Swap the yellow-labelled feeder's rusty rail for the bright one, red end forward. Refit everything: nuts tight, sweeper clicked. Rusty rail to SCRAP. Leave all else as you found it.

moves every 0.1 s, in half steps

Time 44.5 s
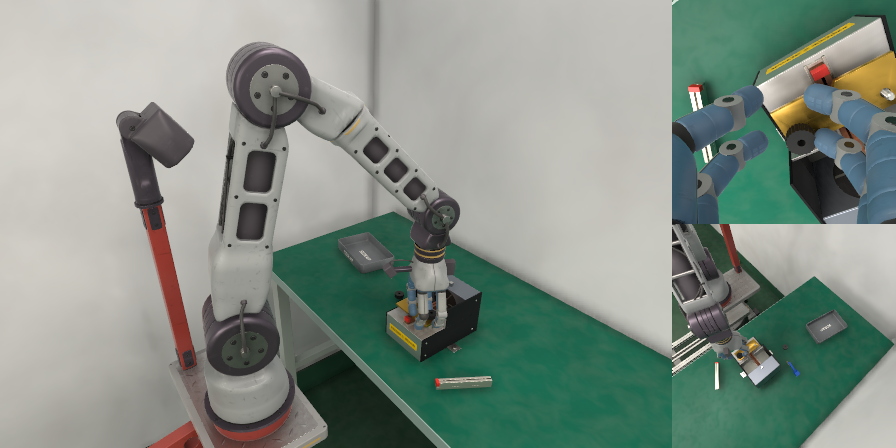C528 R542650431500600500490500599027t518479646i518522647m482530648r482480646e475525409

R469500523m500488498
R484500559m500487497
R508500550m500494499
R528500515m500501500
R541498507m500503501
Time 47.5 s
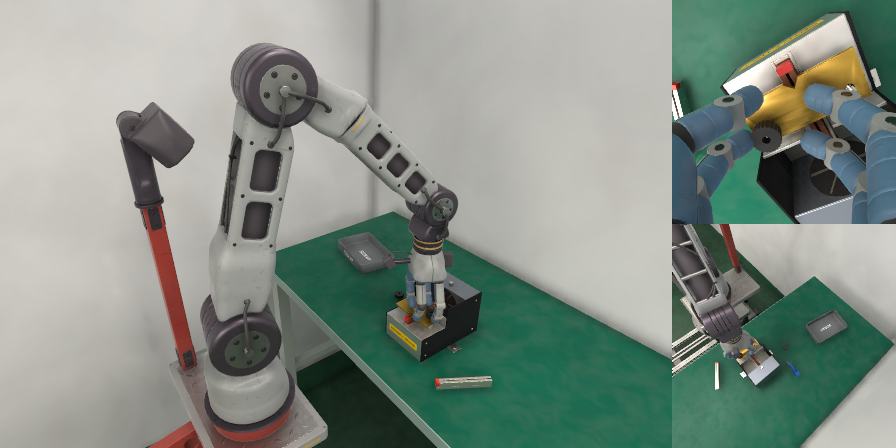C528 R544650439500600500490500600027t518479646i518522647m482521646r482469648e476526412

R529500476r500513497
R514500440r500514497
R492500450r500506499
R472498485r500499500
R461500494r500497501
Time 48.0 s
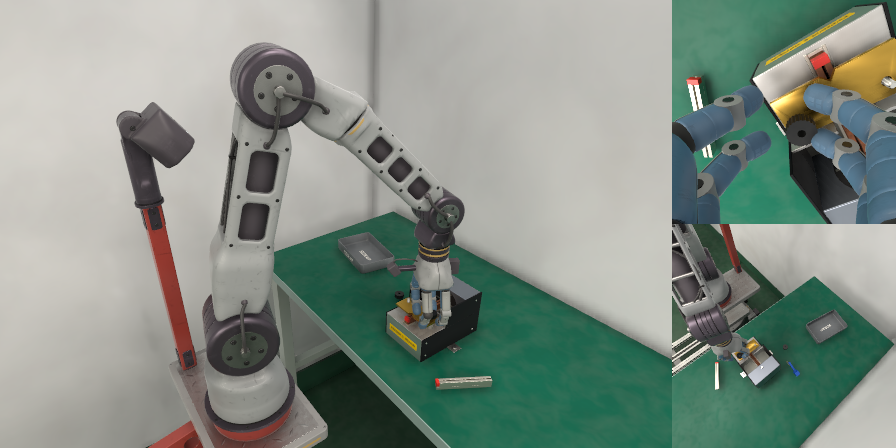C528 R544650432500600500490500599027t518479646i518522647m482529648r482481646e476526409

R460500491m500492499r500497501
R471502524m500489498
R484500559m500487498r500499500
R508500550m500494499
R526498512m500499500
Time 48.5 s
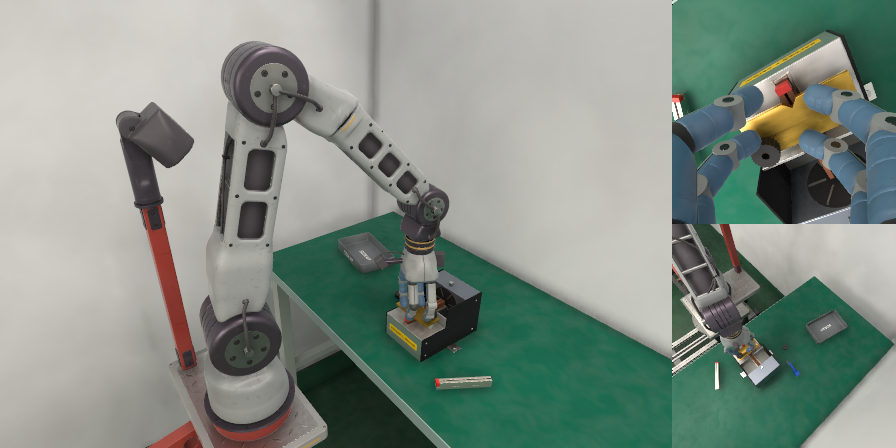C528 R540650438500600499490501600027t518479646i518522647m482519646r482472648e473525411

R529500485m500503500
R517500477r500509498
R506500483r500508498
Rr500505499
Rr500500501
hold
R499500497
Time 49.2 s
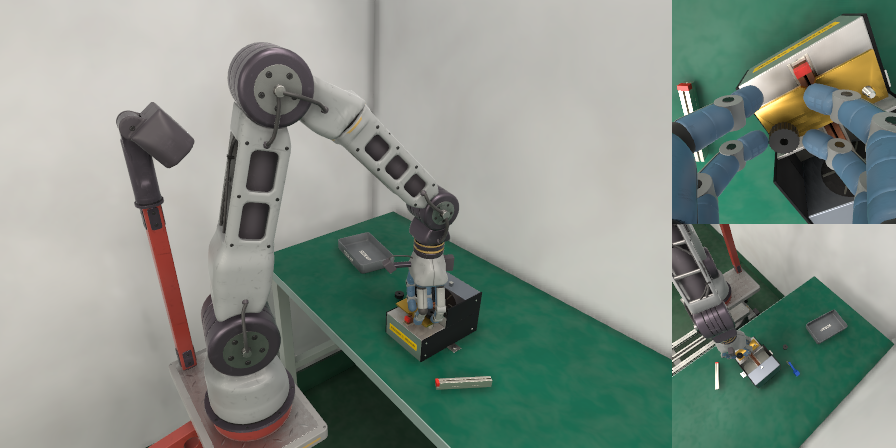C528 R543650435500600500490500599027t518479646i518522647m482522646r482479647e475526410

R501500487r500499500
R499502476
R487502473
R473502483m500495500
R474502522m500490499
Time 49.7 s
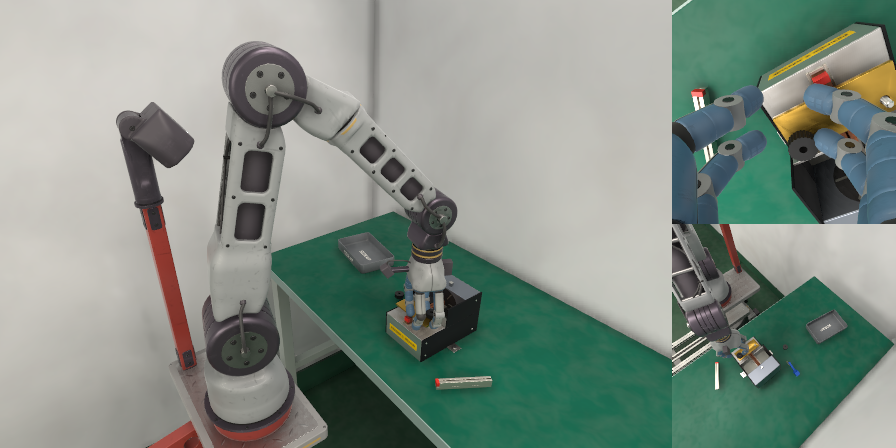C528 R541650431500600500490500599027t518479646i518522647m482530648r482478647e473525409

R486500560500500500500m500488498
R507500549m500495499
R526500514m500499500
R542500505m500502500r500505499
R540500509r500509498
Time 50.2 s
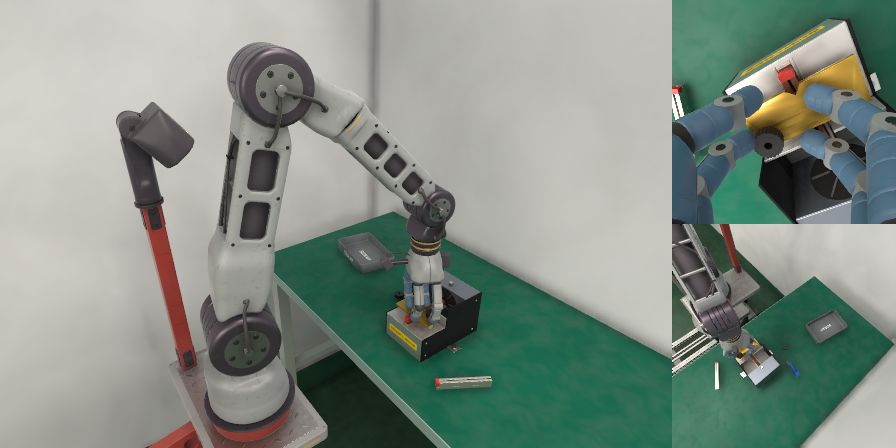C528 R543650438500600500490500600027t518479646i518522647m482520646r482470648e476526411

R529500476r500512498
R514500440r500513497
R492500450r500506499
R473500483r500499500
R459500493
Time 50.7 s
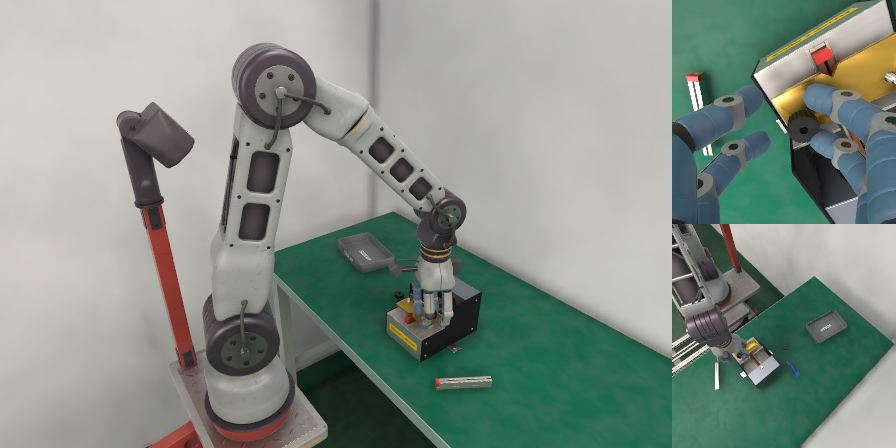C528 R545650432501600501490499599027t518479646i518522647m482529648r482481646e476526409

R460500491m500491499
R471500524m500488498
R486500560m500487497
R507500549m500494498
R526500514m500501500
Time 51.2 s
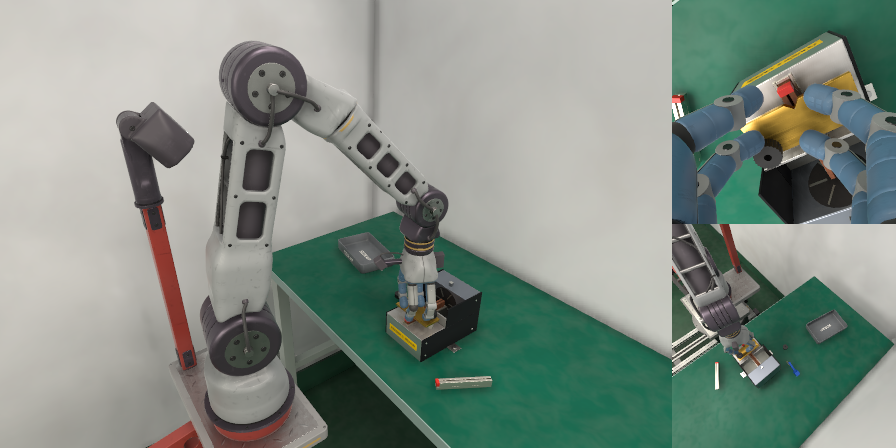C528 R539650438500600500490500599027t518479646i518522647m482519646r482475647e473525411

R541500507
R540502509r500508499
R529500476r500512498
R514500440r500513498
R492500450r500506499
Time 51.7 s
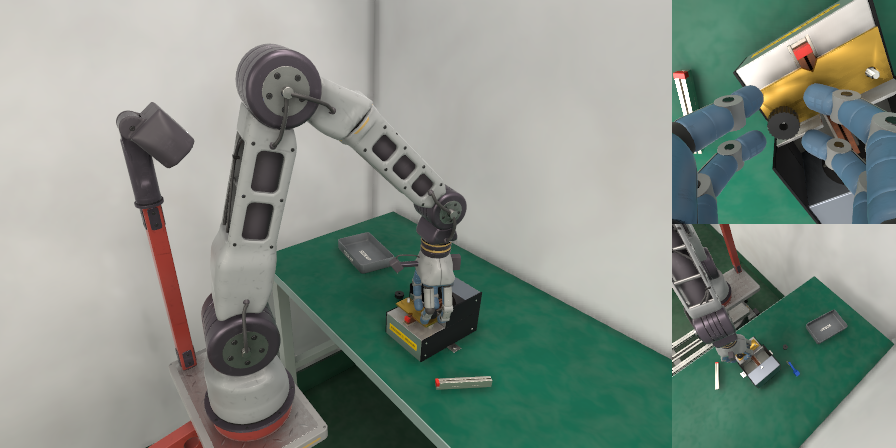C528 R547650433500600500490500599027t518479646i518522647m482521646r482480646e478526410

R475500484r500499500
R459500493
R460502491m500491498
R471500524m500487498
R486500560m500486498
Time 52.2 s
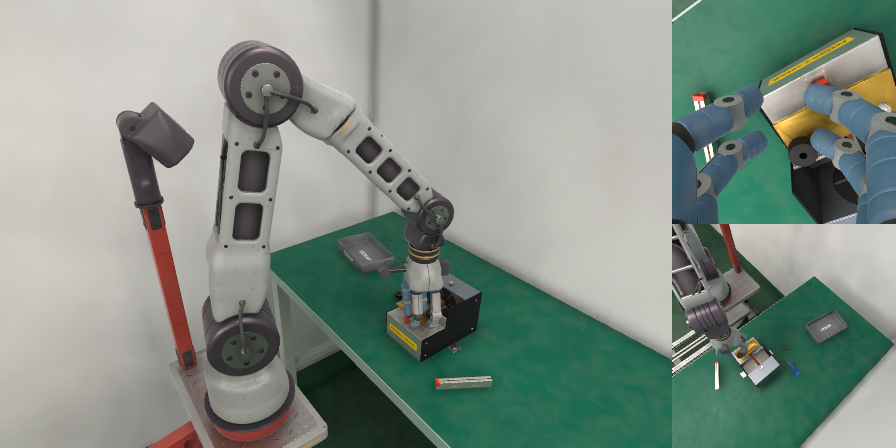C528 R540650432500600501490499599027t518479646i518522647m482524647r482479646e472525409

R507500549m500494499
R526500514m500501500
R541500507
R540500509r500508499
R529500476r500511498
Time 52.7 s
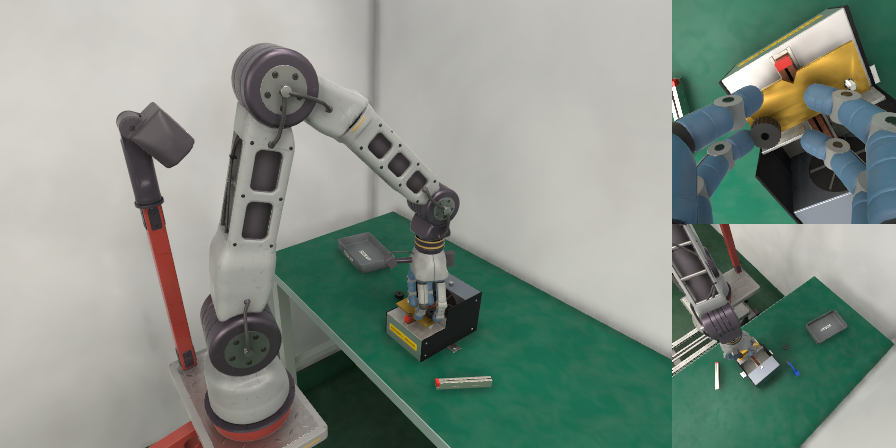C528 R545650439500600500490500600027t518479646i518522647m482520646r482470648e477526412

R514500440m500501500r500513497
R492500450r500506499
R474500486r500500501
R459502493r500497501
R460502491m500491498
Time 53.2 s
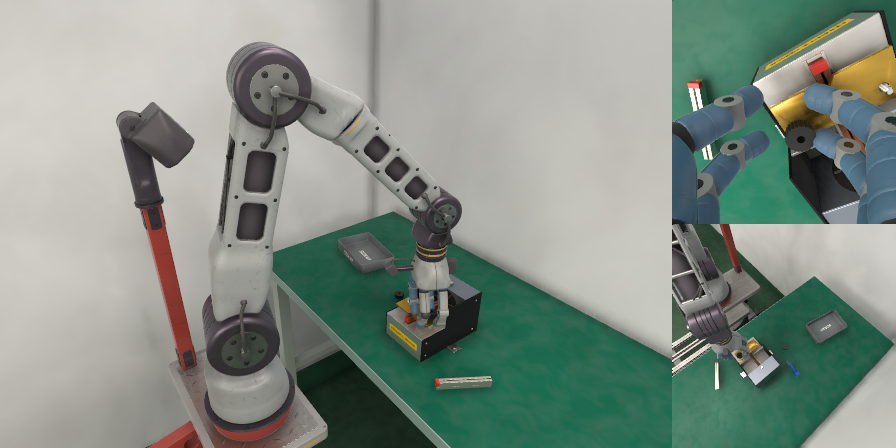C528 R543650432501600501490499599027t518479646i518522647m482530648r482480647e474525409

R471500524m500488498
R486500560m500487498
R507500549m500494499
R526500512m500500501
R529500485m500503501r500504499
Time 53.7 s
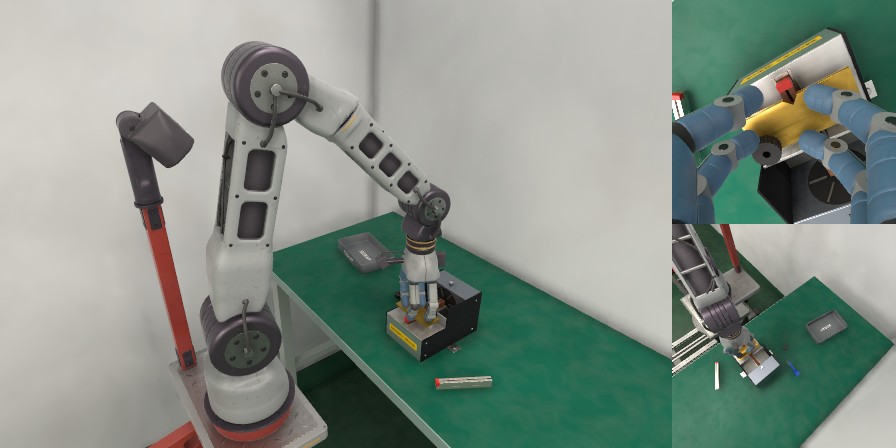C528 R541650438500600500490500599027t518479646i518522647m482519646r482472648e474525411

R517500477501504498500r500508498
R506498487500530500500r500508498
R502500501500560500500r500504499
R502502511500576500500r500500501
R501500513500580500500r500499501
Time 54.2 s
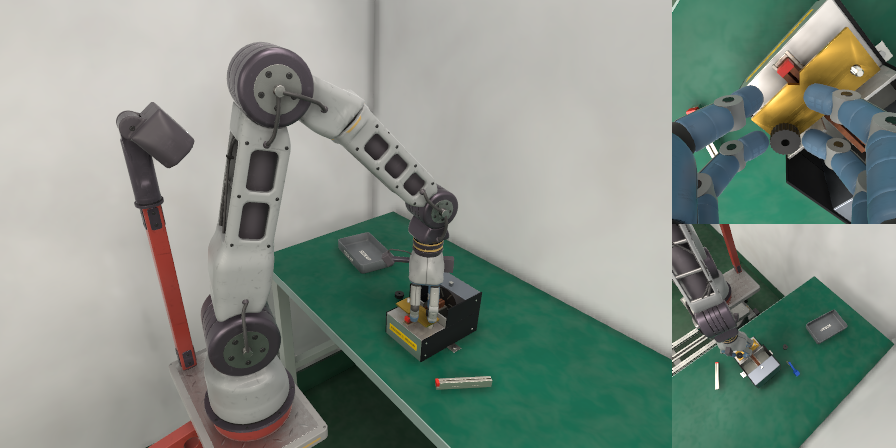C528 R543650436500600500525500597027t518479646i518522647m482521647r482480646e475526411

R504500512500580500500
R505500510500574500500r500499500
R506500506502548501500
hold
hold
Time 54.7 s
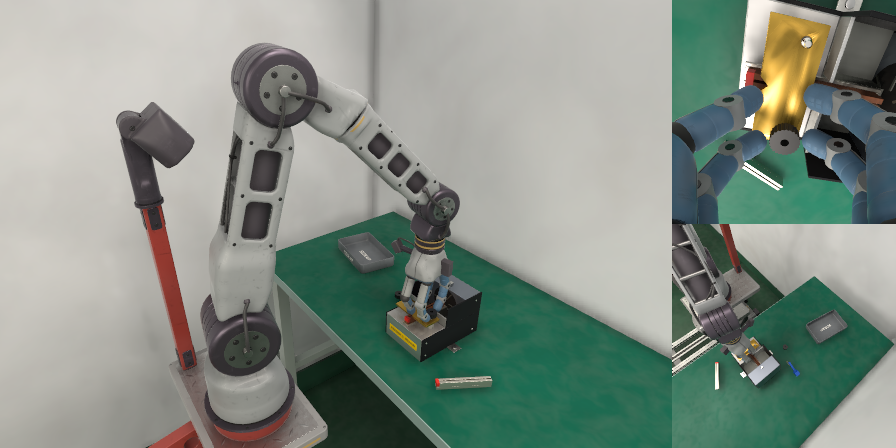C528 R544650438500600500568500573027t518479646i518522647m482521647r482478647e477526411

hold
Rt500502500i500498500m500493500r500507500
hold
hold
Rm500494499r500506499
Rm500492498r500508498
Rm500489496r500511497
Rm500487495r500514496
Rm500484494r500516495
Rm500483493r500518493
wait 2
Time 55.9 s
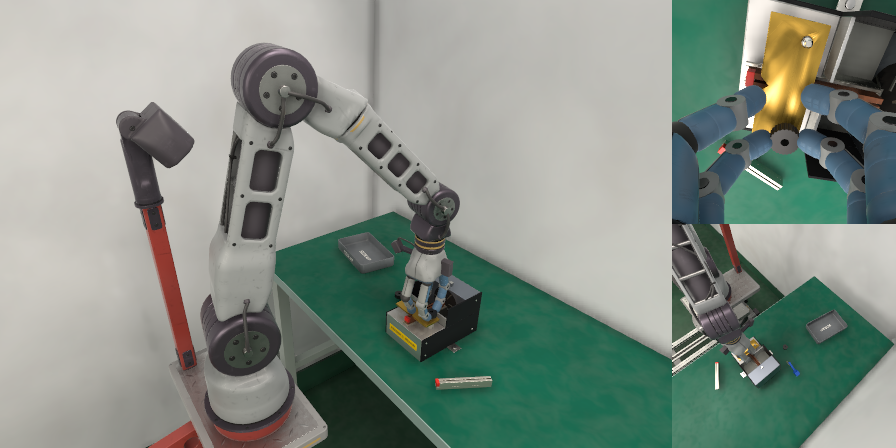C528 R544650438500600500568500574023t518481646i518520647m482517647r482483648e477526411

R504498505500550500500
R511498509500590500500
R510498506500572500500
R503498502500522500500
R493498496500456500500
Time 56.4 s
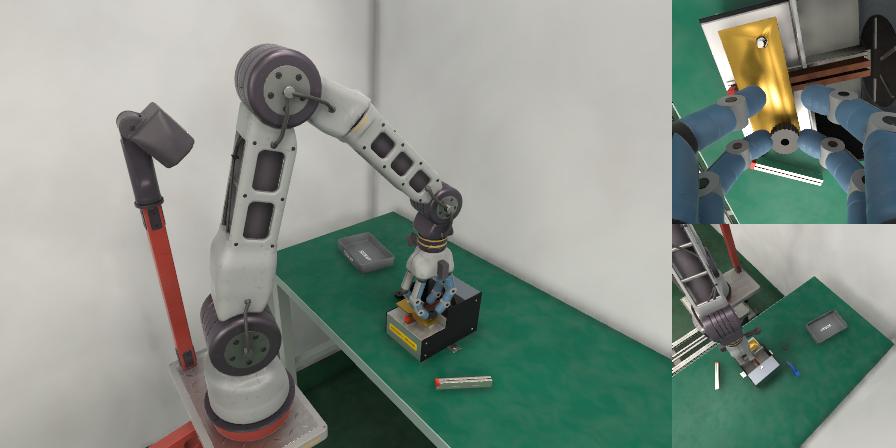C528 R546649440500600500592500539023t518481646i518520647m482517647r482484647e478526412

R486498491500404500500
R487496487499380497500
R489498484499376497500
R493498481498374499500
R497498482498374499500
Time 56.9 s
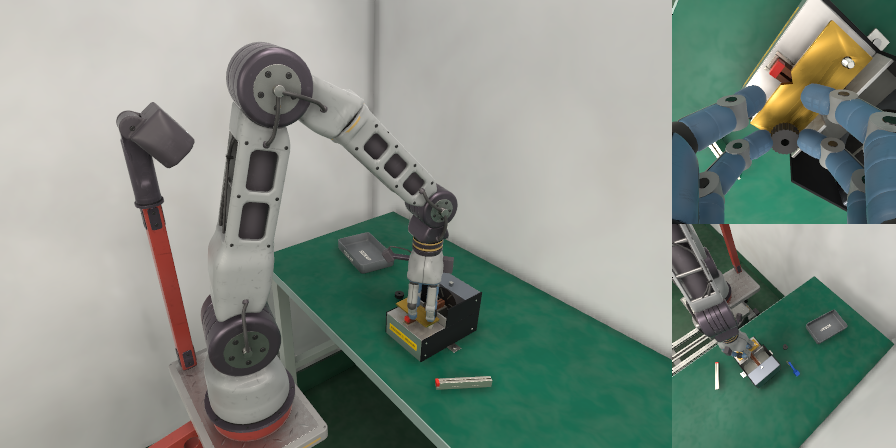C528 R543649436501600500519500598023t518481646i518520647m482517647r482484647e475526410

R502498482500374500500
R506498483500374500500
R511498483498374499500
R513496487498382499500
R509494494498422499500
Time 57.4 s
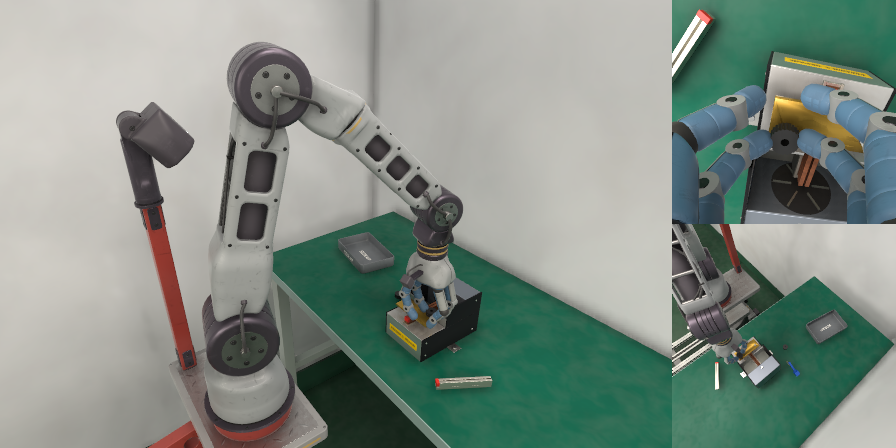C528 R544649432500600500427500569023t518481646i518520647m482517647r482483647e475526409

R504492498
R498492499
hold
hold
hold
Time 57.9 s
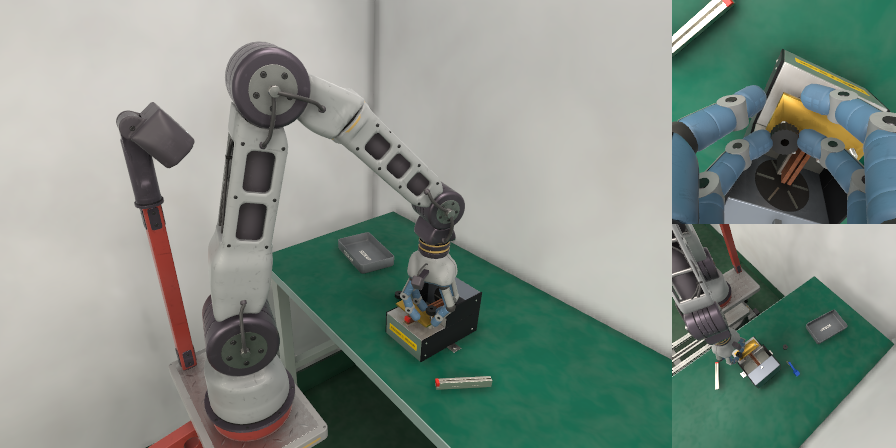C528 R545648431501600500413501550023t518481646i518520647m482517647r482483647e474525409

R500494500
R502486501
R507476500500502500500
R517468496500504500500
R540468490500510500500
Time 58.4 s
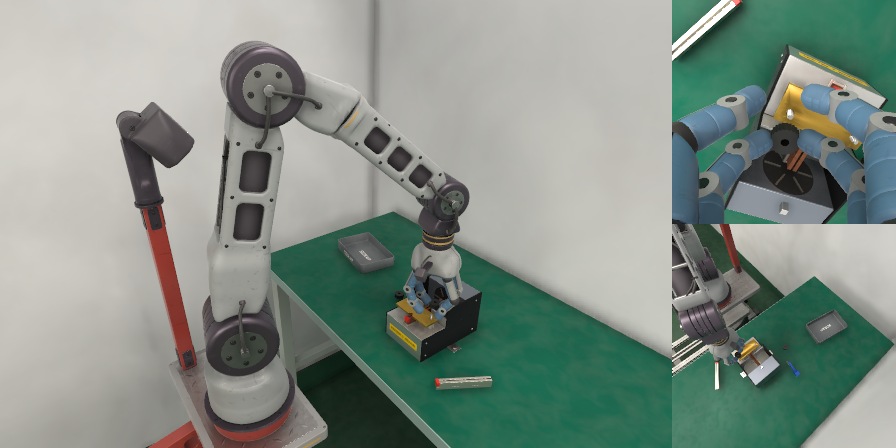C528 R548642431501600500415501552023t518481646i518520647m482517647r482483647e473525408

R563478486500516500500
R584496483499522502500
R596510480497526501500
R593536481498530499500
R580560482498530499500
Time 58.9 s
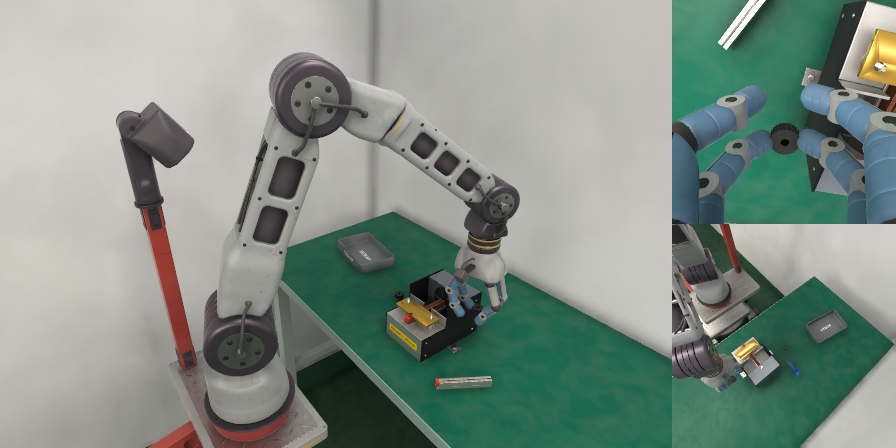C528 R569645426500600499428500569023t518481646i518520647m482517647r482483647e489530410

R561580486498528499500
R541588491498526499500
R522582495498522499500
R511574498498516499500
R503558499499510497500
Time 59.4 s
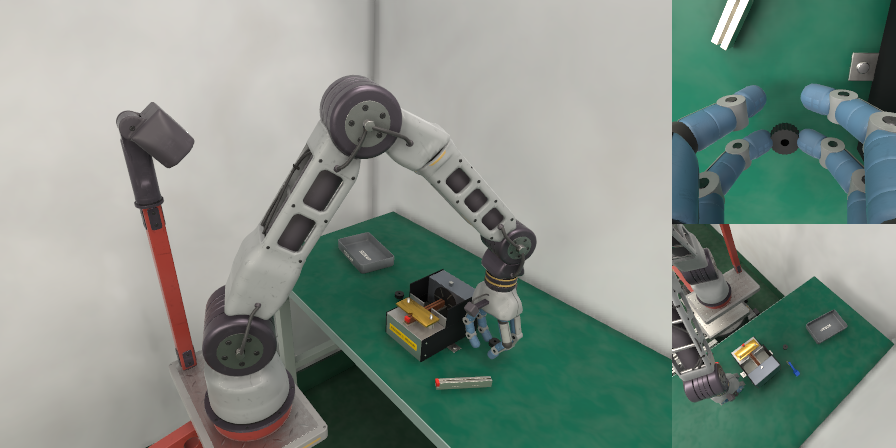C528 R577666424499600498443502582023t518481646i518520647m482517647r482483647e507539413

R500544500501506498500
R500528500
R500520500
R500510500
hold
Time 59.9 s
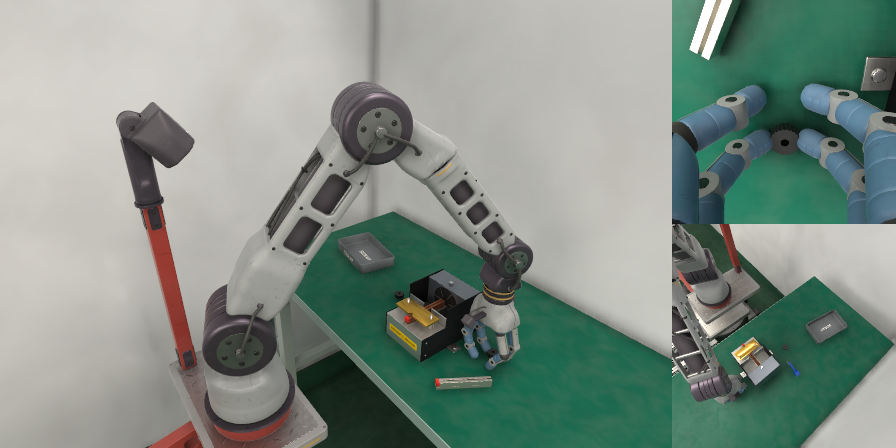C528 R577672424500600498444501583023t518481646i518520647m482517647r482484647e512541413

hold
Rm500498499r500502499
Rm500499500r500501500
Rm500499500r500501500
Rt500499500i500501500m500499500r500500499
Rt500498500i500502500m500500499r500500499
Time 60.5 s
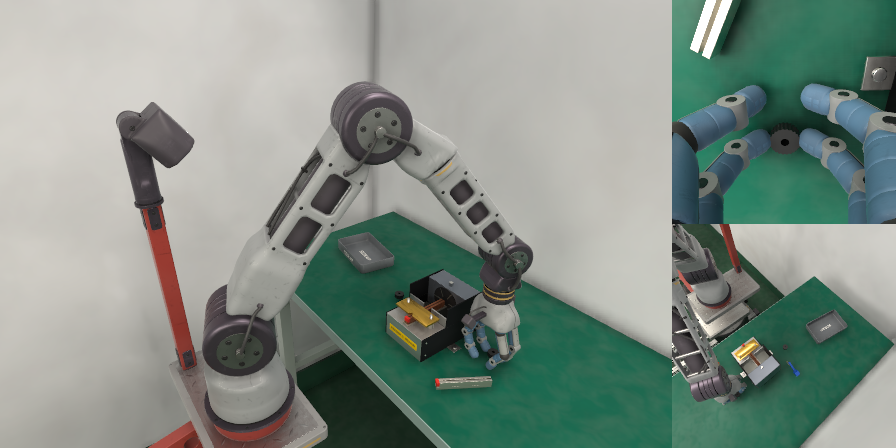C528 R577672424500600498444501583023t518481646i518520647m482519648r482482648e512541413

Rm500501500r500499500
Rt500496500i500504500m500503500r500497500
R500496500t500497500i500503500m500504500r500497500
R500480500t500499500i500501500m500503500
R500462500m500503500r500496500
